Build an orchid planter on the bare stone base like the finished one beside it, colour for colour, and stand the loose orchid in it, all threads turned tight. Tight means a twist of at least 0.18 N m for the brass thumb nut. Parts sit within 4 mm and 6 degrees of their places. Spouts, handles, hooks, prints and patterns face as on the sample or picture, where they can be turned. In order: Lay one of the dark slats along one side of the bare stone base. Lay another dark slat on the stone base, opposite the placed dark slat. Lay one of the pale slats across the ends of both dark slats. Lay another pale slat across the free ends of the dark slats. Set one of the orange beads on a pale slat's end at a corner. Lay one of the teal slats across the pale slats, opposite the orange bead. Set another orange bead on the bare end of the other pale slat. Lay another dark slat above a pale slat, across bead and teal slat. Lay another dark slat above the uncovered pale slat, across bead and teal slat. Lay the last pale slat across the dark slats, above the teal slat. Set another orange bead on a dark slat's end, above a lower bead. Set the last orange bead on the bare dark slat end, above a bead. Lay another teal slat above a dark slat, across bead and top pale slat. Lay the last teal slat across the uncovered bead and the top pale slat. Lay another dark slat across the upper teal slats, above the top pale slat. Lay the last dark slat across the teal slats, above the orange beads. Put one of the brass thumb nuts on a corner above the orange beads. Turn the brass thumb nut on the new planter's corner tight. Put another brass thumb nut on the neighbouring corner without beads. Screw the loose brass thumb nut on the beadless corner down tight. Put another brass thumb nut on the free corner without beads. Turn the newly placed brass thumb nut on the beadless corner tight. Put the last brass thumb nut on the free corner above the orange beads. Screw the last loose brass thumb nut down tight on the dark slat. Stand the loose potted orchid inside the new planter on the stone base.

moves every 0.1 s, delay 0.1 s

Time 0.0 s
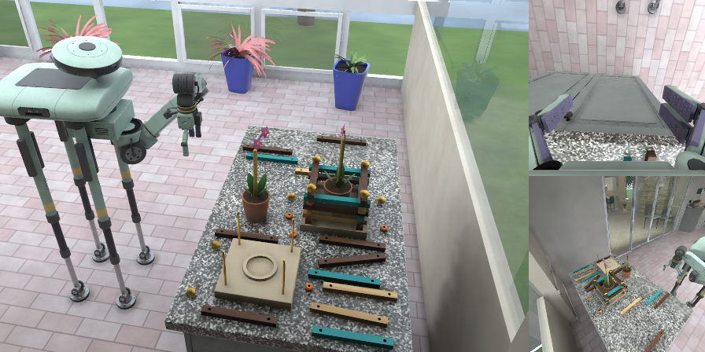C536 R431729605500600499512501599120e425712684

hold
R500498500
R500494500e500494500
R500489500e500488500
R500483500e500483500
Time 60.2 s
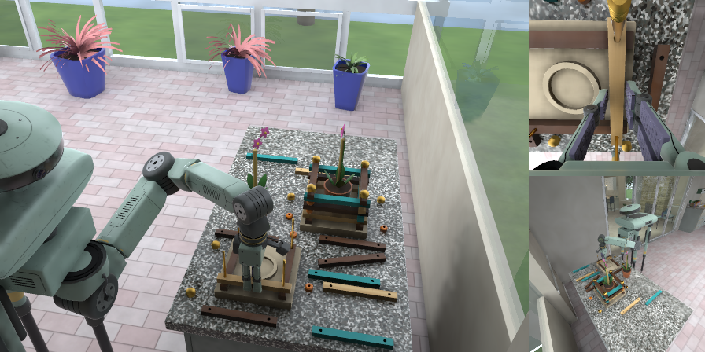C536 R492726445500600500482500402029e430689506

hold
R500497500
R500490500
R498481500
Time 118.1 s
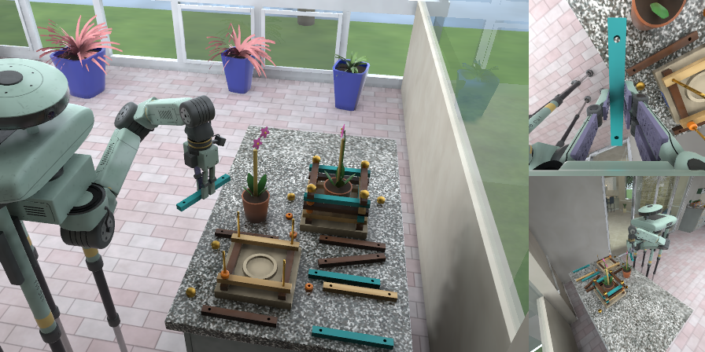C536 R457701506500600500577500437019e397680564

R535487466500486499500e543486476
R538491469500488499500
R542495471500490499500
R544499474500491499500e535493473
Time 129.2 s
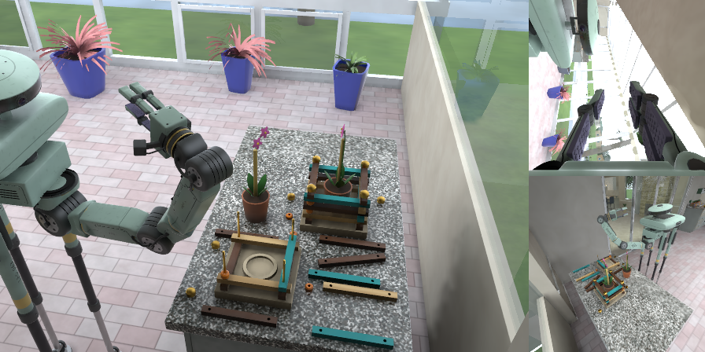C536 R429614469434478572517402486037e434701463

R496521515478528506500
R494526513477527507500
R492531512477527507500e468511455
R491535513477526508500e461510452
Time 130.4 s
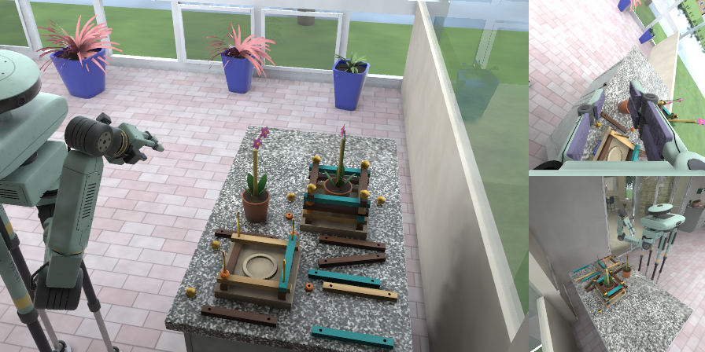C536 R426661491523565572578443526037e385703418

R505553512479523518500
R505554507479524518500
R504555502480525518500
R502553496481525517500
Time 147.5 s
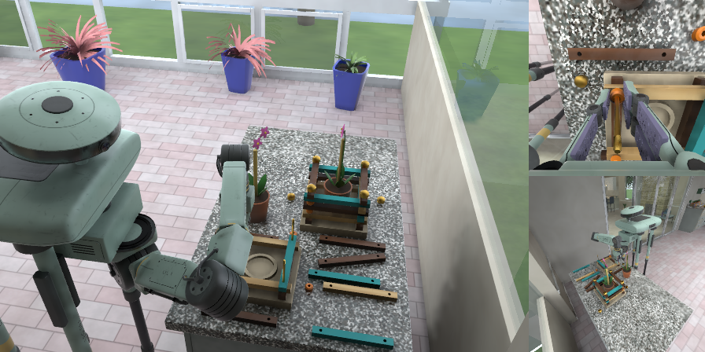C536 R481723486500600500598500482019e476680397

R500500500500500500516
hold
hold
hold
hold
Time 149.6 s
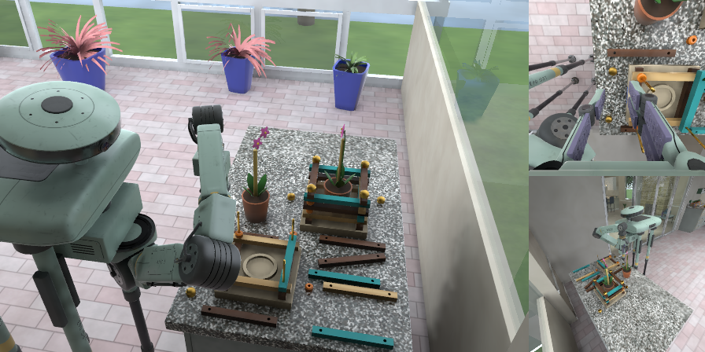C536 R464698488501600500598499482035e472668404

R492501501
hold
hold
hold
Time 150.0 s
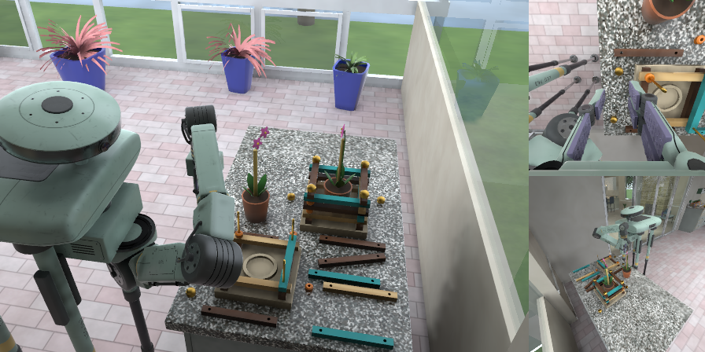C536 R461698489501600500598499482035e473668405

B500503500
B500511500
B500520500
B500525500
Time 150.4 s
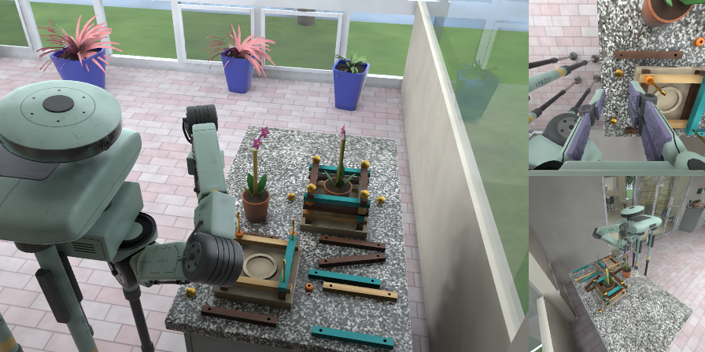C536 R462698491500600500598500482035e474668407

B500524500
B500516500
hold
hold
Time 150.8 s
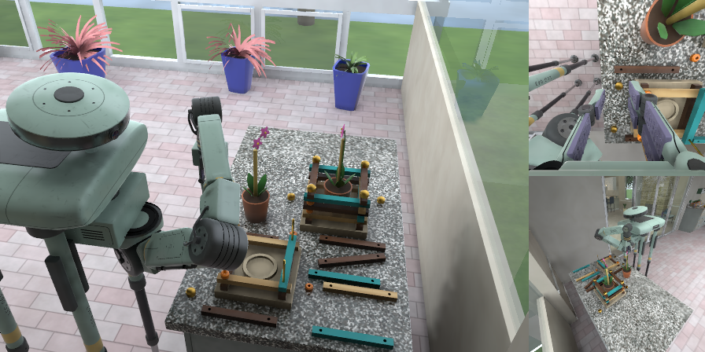C536 R463698501500600500598500482035e475668416

hold
hold
hold
hold
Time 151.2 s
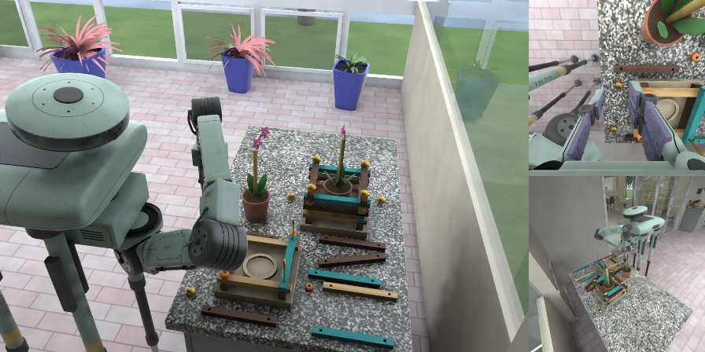C536 R463698500500600500598500482035e475668416

R501502499500505500500
R502505499500511500500
R503508499500519500500e499502496
R504510499500524500500e501505496
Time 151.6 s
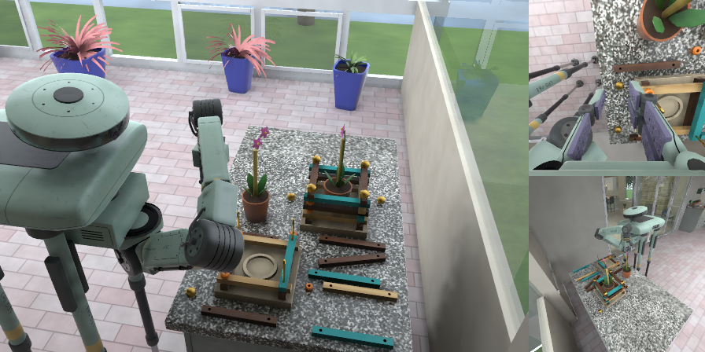C536 R464700500500600500596500471035e473667415

R506512498500530500500e502506496
R507514498500534500500e502507495
R509515500500535500500e501505496
R510516502500536500500e505508499
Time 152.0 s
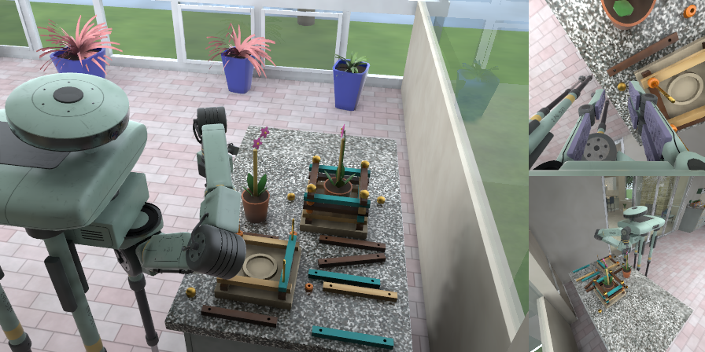C536 R466705499500600500573500431035e474669413

R513517505500535500500e511511502
R516519507500535500500e512511504
R519521508500535499500e510509504
R521524508500534499500e512513504
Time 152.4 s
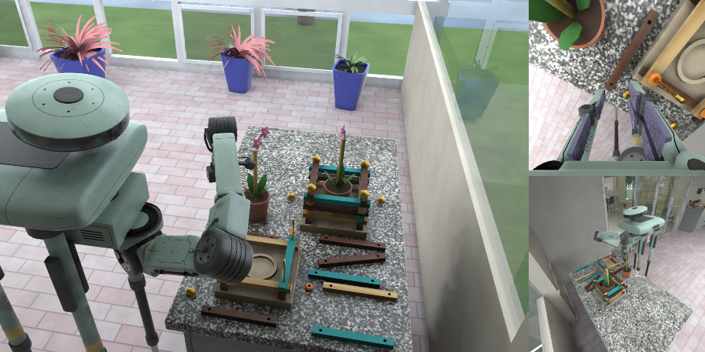C536 R472712501499600500535500406035e478673413

R522526503500529499500e507511499
R520526498500524500500e499507493
R515520495500517500500e498507492
R510513496501510499500e502511494
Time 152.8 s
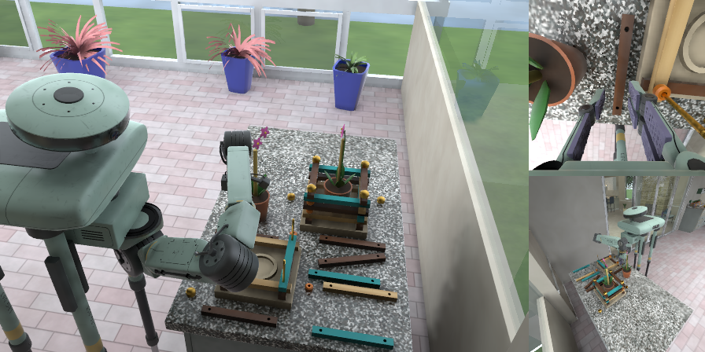C536 R481723502499600499491499400035e480678413

R505506498501505499500
hold
hold
hold
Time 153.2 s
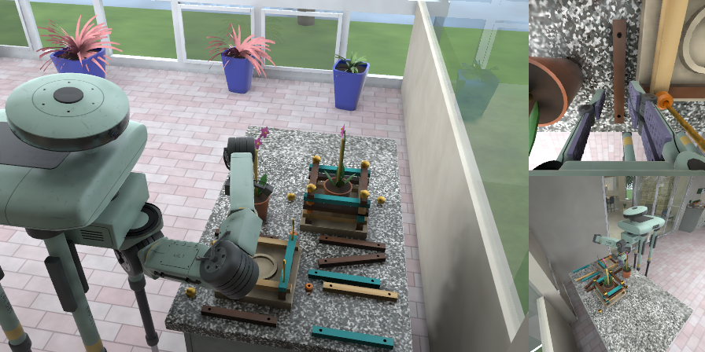C536 R483726501500600500481500402035e481680411

R500509500
R500518501500499500500
R500522501
R500521500
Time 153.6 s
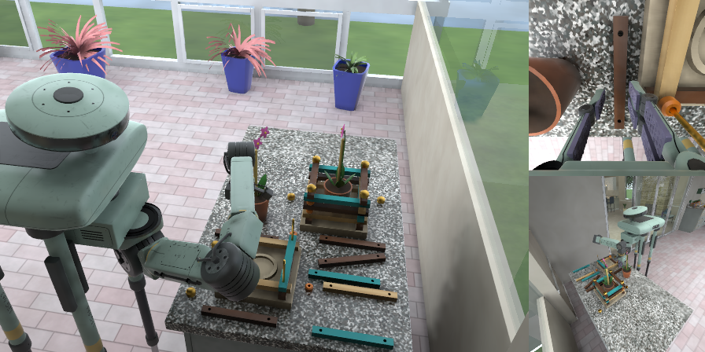C536 R483731501500600500482500402035e481682411

R499515500
R500509500
R500505500
hold
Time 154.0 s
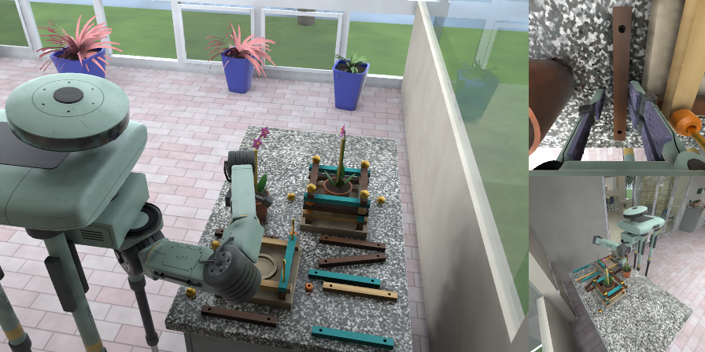C536 R483737501500600500482500402035e482684411

hold
hold
R500500500500500500465
hold
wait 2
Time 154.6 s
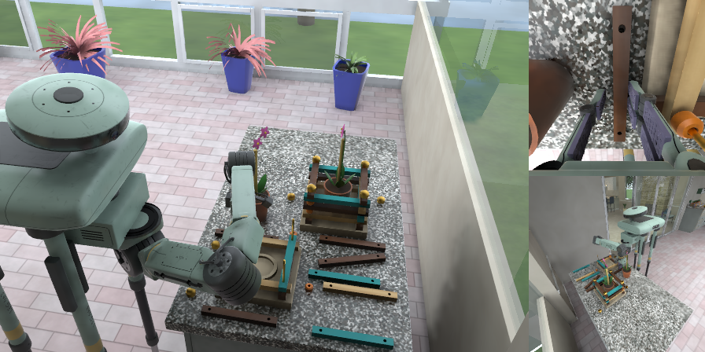C536 R483738501500600500482500402030e482684410

hold
hold
hold
hold
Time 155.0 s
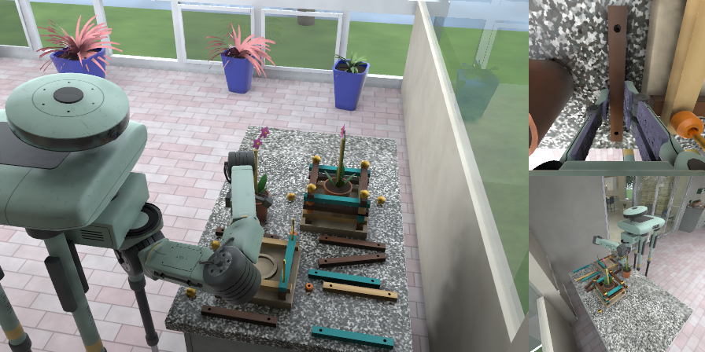C536 R483738501500600500482500402019e482684410

R500495500
R500487500
R498478501499499500500
R495470504499497500500e501490508
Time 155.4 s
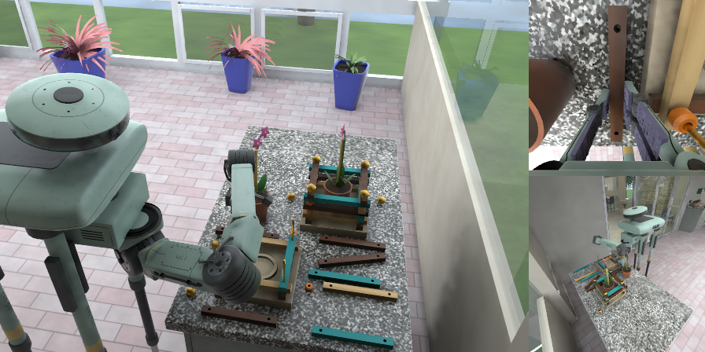C536 R483736501500600500482500402019e482683411

R490466505500493500500
R483467503500488500500
R478469496500481500500
R476474486500475500500
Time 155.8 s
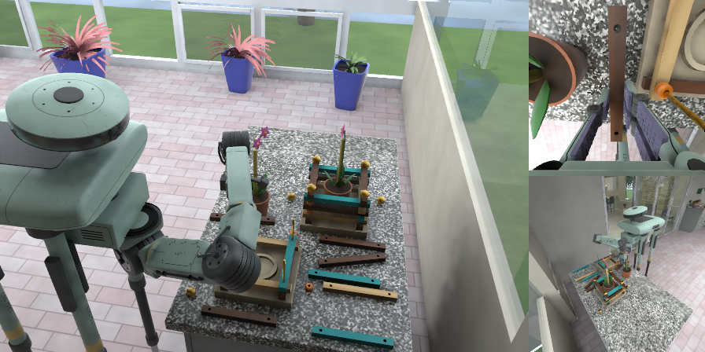C536 R479721502500600500492500400019e482678414

R477479478500469501500e506518494
R479484473499466501500e502517490
R482486472499463501500e491507483
R487488475499463501500e482498480
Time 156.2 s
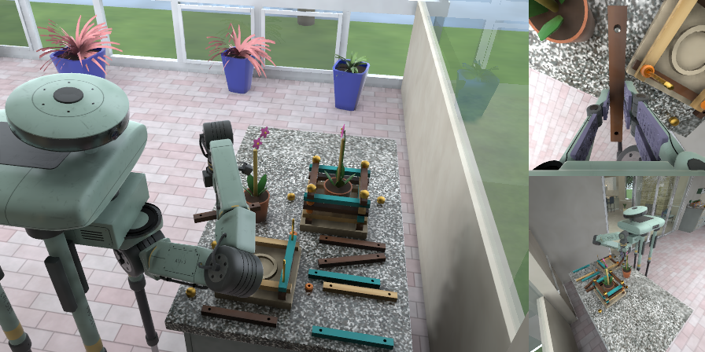C536 R469711495501600501535500406019e482683411

R491490481499462500500e482495483
R495492489499463500500e491497492
R498492494499463500500e496497497
R499492498500463501500e497496500
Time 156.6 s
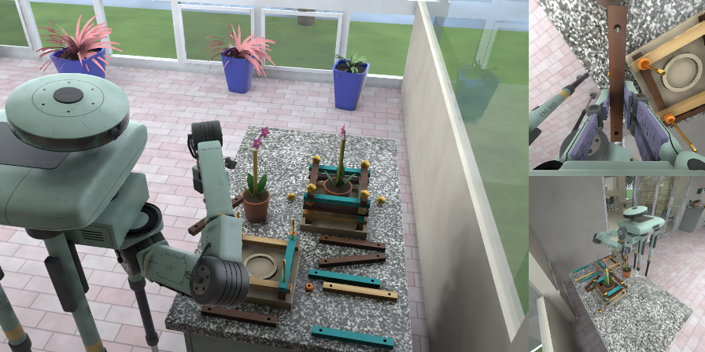C536 R464707487501600500579499439019e476682405

R501493501500463501500e499496502
R502493503500463500500e505499506
R503493504500464500500e506499508
R503493504500464500500e505498507
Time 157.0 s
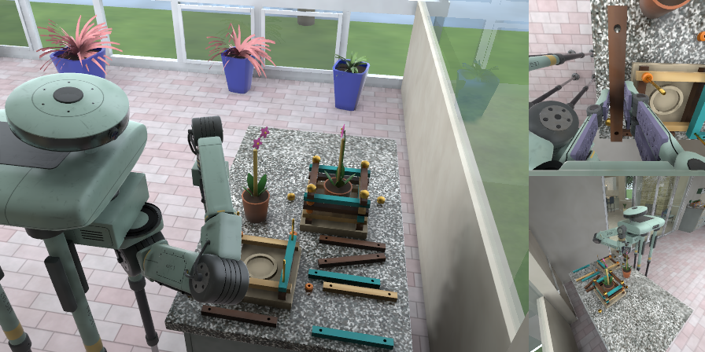C536 R464704486500600500599500483019e476681406

R503493505500464500500e506498508
R503493506500464500500e506498508
R503494506500462500500e505497508
R503494505500463500500e501495505
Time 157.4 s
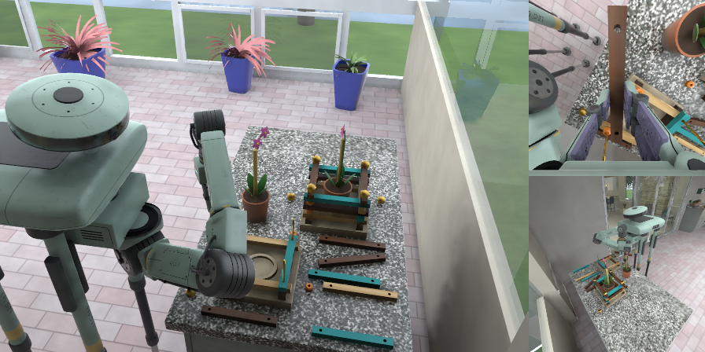C536 R466700489500600500590500543019e479681409

R503495505500463499500e502496505
R503496506500464500500e504498506
R503498506500466500500e504499506
R502500505500470500500e503500504
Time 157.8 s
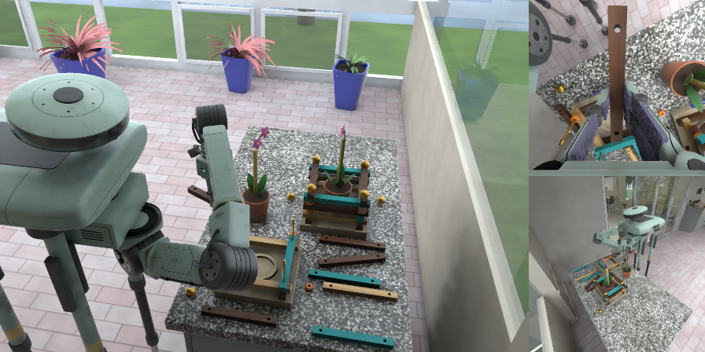C536 R467698491500600500554500584019e481679412

R501500503500477500500e506503505
R501500502500484500500e505503504
R501500502500491500500e501500501
R501500501500496500500
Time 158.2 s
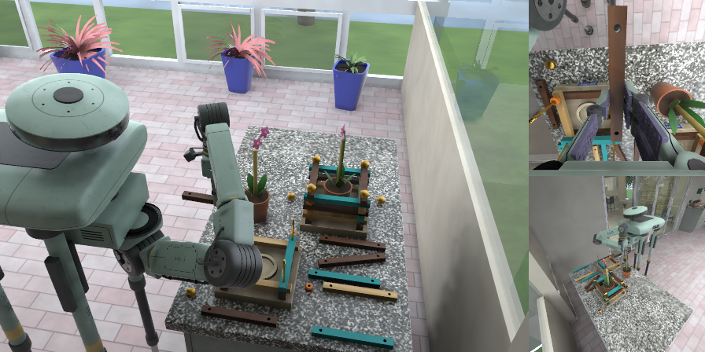C536 R468698493500600500522500598019e483680414

hold
R500500500
hold
B500497500
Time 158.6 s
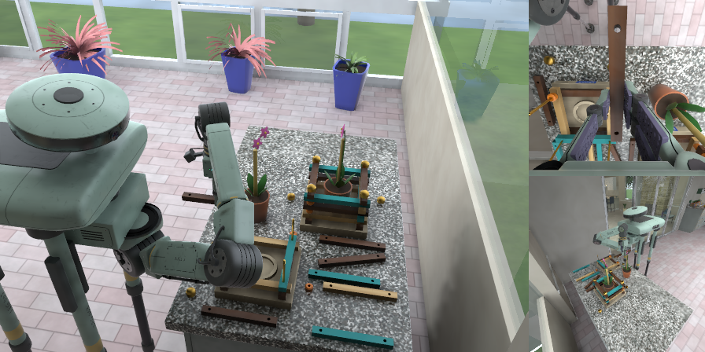C536 R468698493500600500518500598019e483679414

B500490500
B500480500
B499474500
R500500498501500500500 B499474500
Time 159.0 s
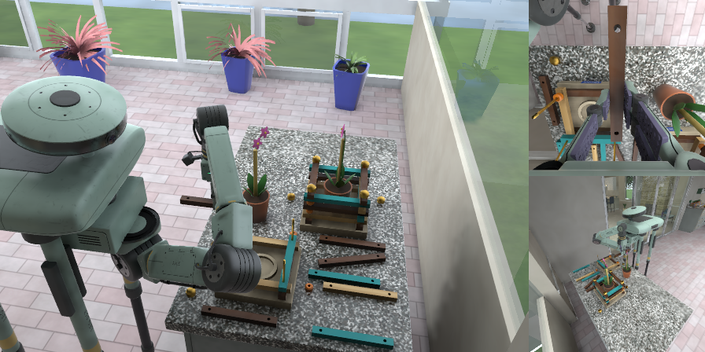C536 R467698487500600500518500598019e482679410

B499479500
R500500501 B500489500
hold
hold
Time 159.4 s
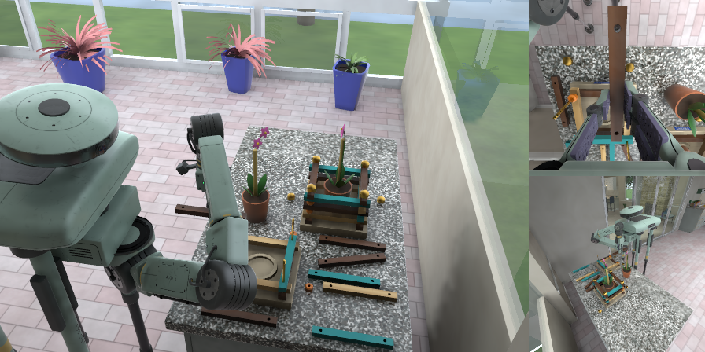C536 R466698479500600501518499598019e480680401

hold
hold
hold
hold
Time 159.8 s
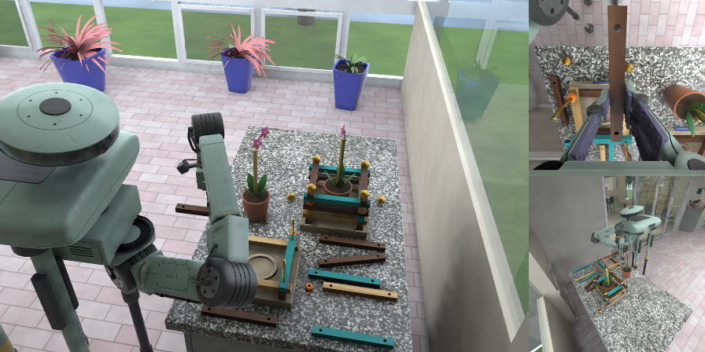C536 R466698480500600500518500598019e480680402

R507500502
R515500504e496496498
R525499507e493492497
R533499508e499495502
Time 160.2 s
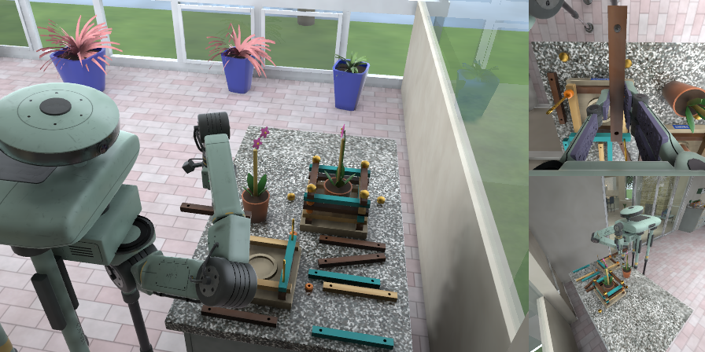C536 R469698481500600500518500598019e480679402

R540499510
R545500512
R543500512e507500512
R538500511500501499500e498490508
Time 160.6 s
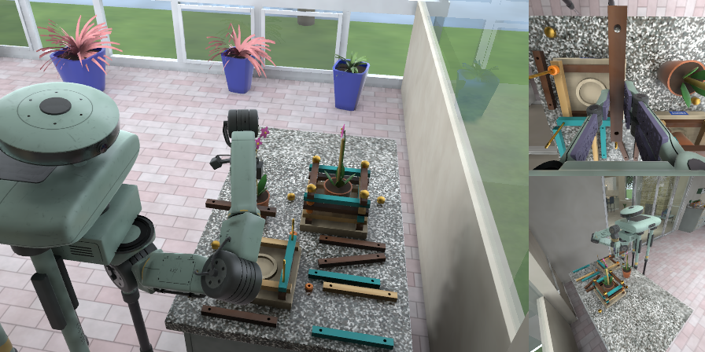C536 R488698485499600500518500598019e482679405

R528500507e497490505
R519500505e500496504
R511500503
hold
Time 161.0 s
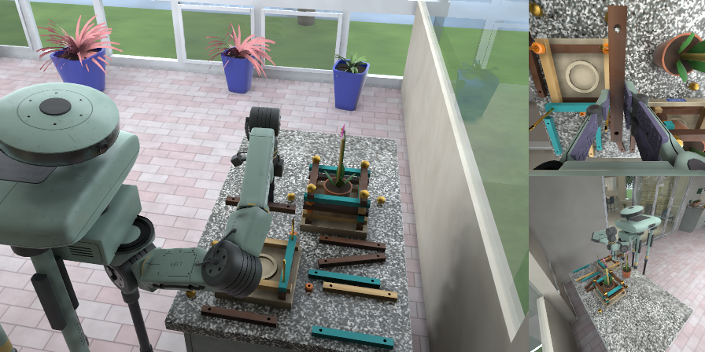C536 R498698488499600500519500598019e482676408

R501499500
hold
hold
hold
R503500492
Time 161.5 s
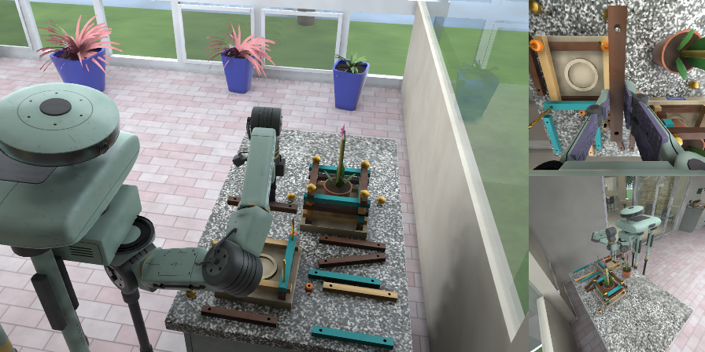C536 R500698488500600500519500598019e483676408

R506501484
R506502484
R504503489
R501504495
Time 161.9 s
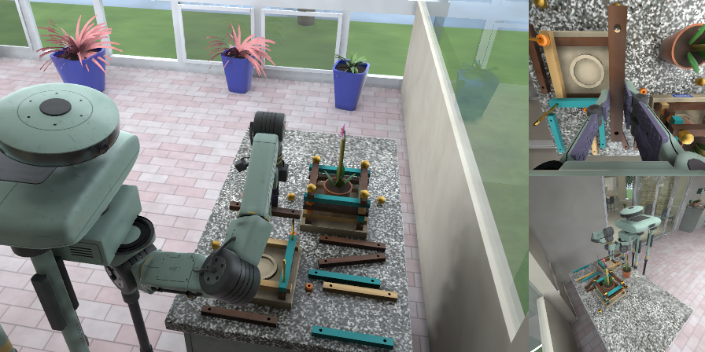C536 R501698483500600501519499598019e482679405

R500505498
R500507500
R500508500
R500506500
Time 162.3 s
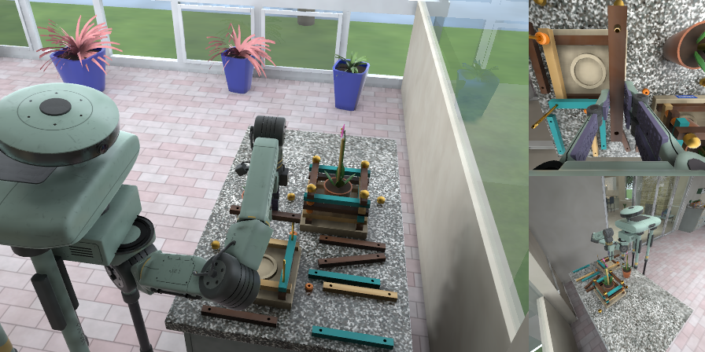C536 R501701481500600500519500598019e481680403

R500505500
R500504500
hold
R500501500
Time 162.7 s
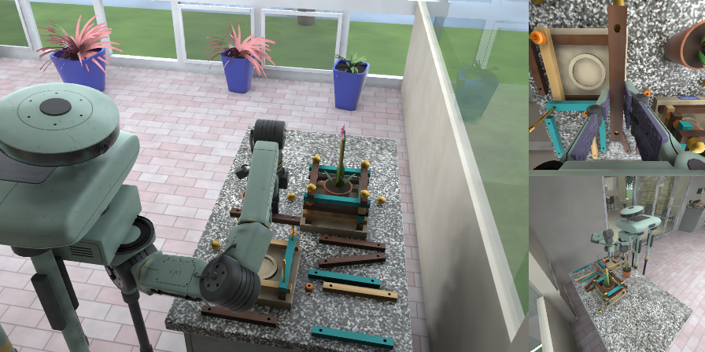C536 R502703481500600500519500598019e482681402

hold
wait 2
R500509500
R500518500
R500523500e495502491
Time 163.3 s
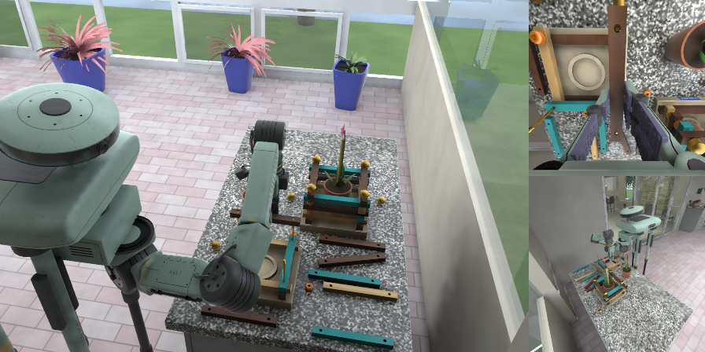C536 R502704482500600500519500598019e482682402

R500523500e490495490
R500521500e494499492
R500520500e499506494
R500515500
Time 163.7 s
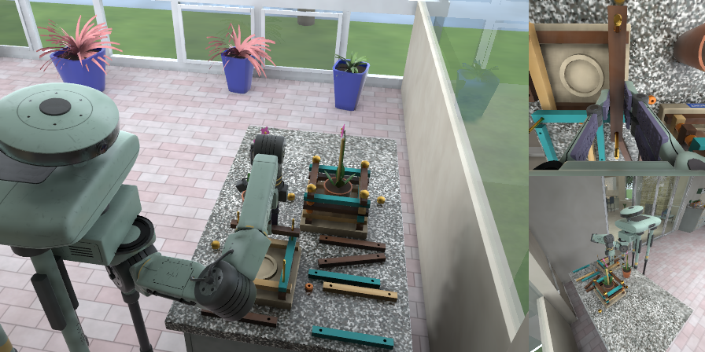C536 R501714482500600500519500598019e480683399

R500508500
hold
hold
hold
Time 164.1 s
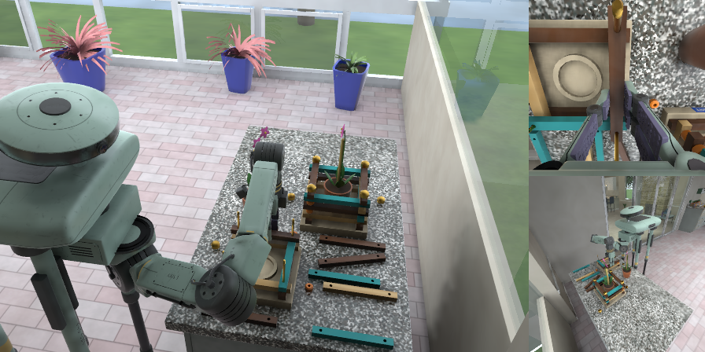C536 R502719482500600500519500598019e480684398

R500501500500500500510
hold
hold
hold
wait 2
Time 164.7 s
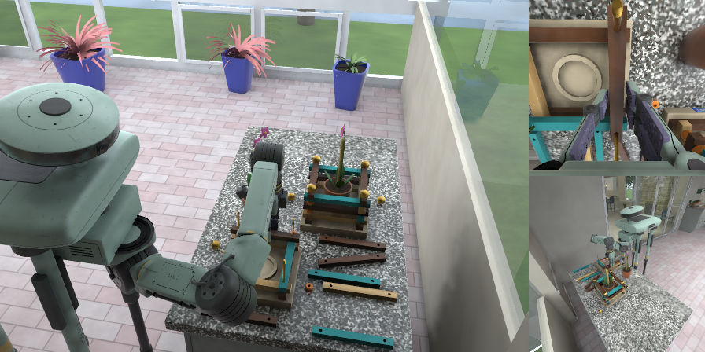C536 R502719482500600500519500598026e480684398

R500498500
R500492500
R501485500
R504477499
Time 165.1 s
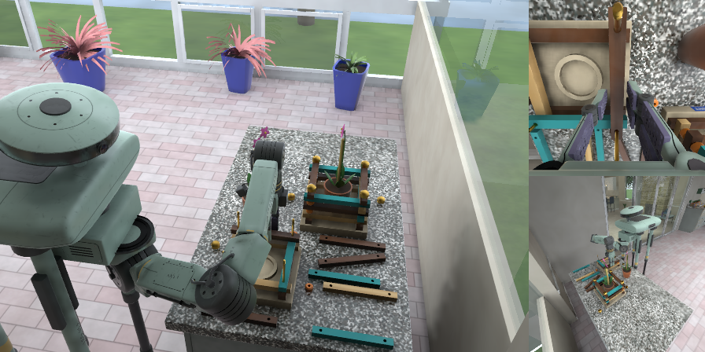C536 R502718481500600500519500598029e480684398

R509472499500499500500
R518473497
R526477496500499500500
R534484496500499500500
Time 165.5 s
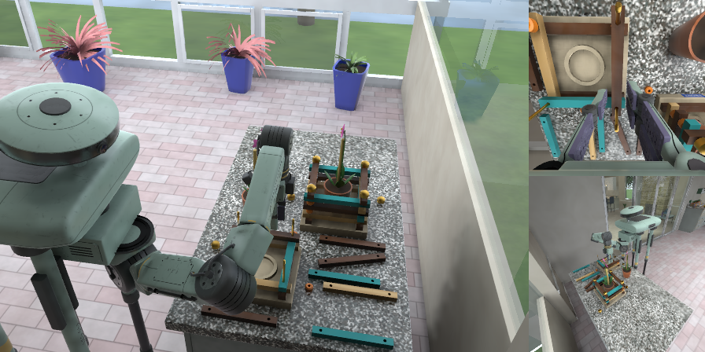C536 R507705480500600501518499598029e480680401

R538492496500499500500
R541501500
R542510504
R544518509
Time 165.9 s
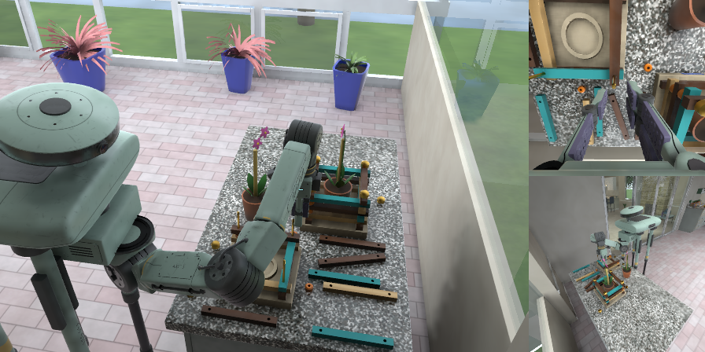C536 R521702479499600501517499599029e484680406

R545522512
R544525514500501499500
R543527514501501498500
R543527515505501498500
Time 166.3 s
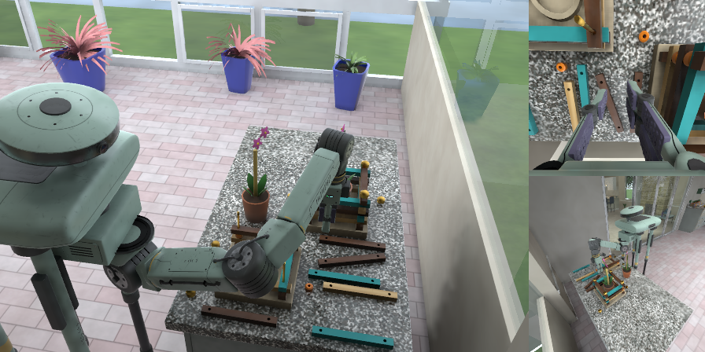C536 R540711483499600501517500598029e491685416

R541526515509501498500
R536523513507501498500
R530520511504501498500
R521514509502500498500
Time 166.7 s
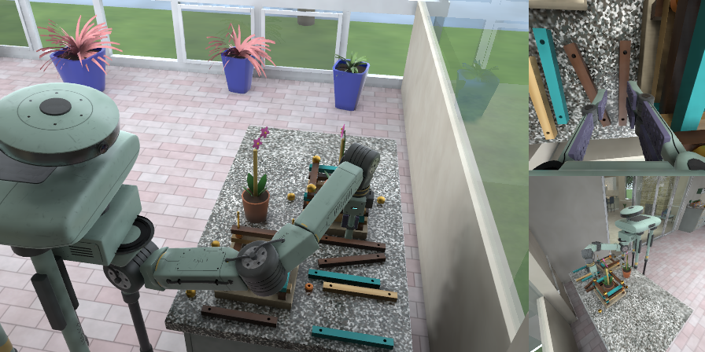C536 R559722488500600509519491598029e497692423

R514510506
R507505503
hold
hold
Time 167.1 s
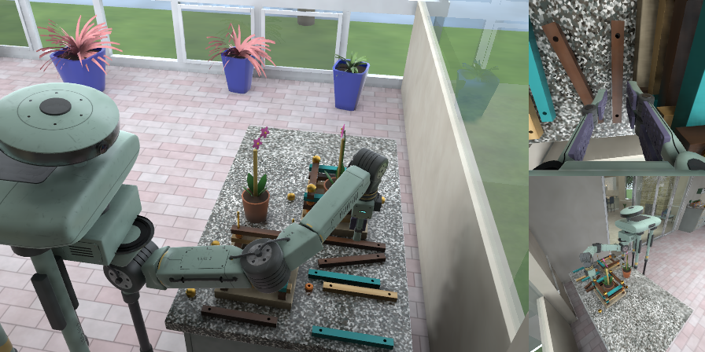C536 R564726490502599511519489598029e499694427

hold
R497510500500500500506
R494519500
R494522500
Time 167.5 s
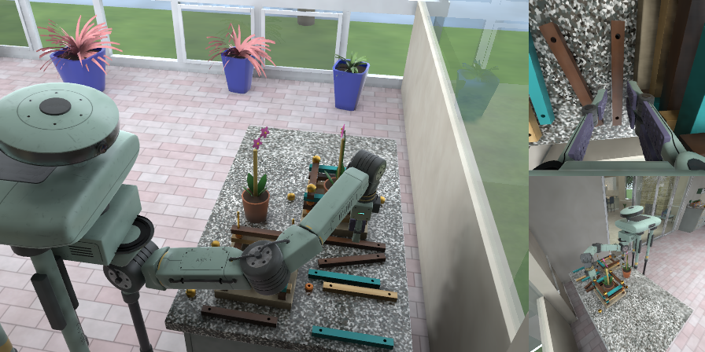C536 R563729491502599511519489598030e499695426

R496520500
R498515500
R499511500
R500505500
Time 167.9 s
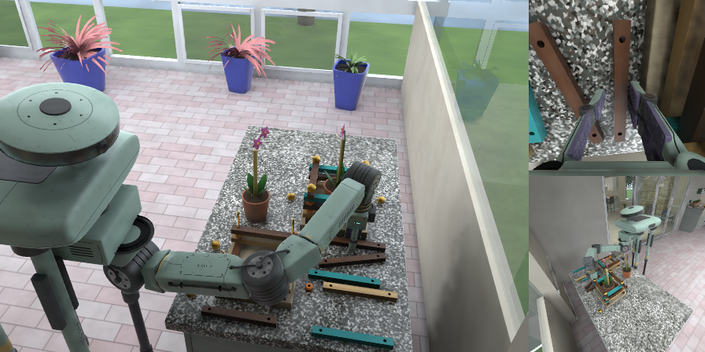C536 R562736491502599511519489598035e499699423

hold
hold
R500500500500500500465
hold
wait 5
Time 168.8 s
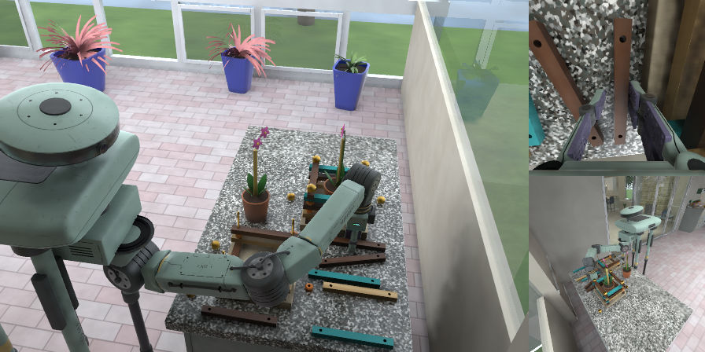C536 R562737491502599511519489598032e499700422

hold
hold
hold
hold
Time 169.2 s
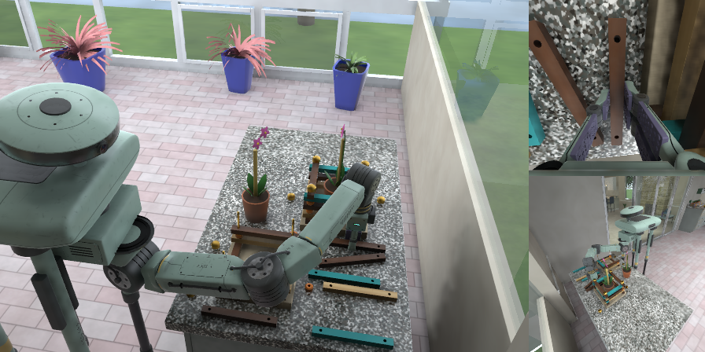C536 R562737491502599511519489598019e499700422

hold
R500499500
R500493500
R500484500
